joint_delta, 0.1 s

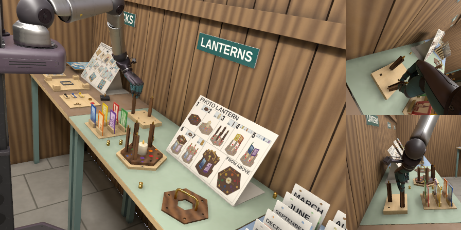R joints -25 80 23 65 106 -66 -41, 578 251 127, 2 -3 -100, 54 -84 3, 0, tips 15 34 124, 17 53 125, 7 44 70, -10 40 62, -20 37 57. Torso joints 975. Base. Camera -48 -1111 646, 51 78 -37, 86 -48 16

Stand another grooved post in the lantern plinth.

R506468507525506490496501t502516494i503485493m500500500r500500500l501500500 B500500500
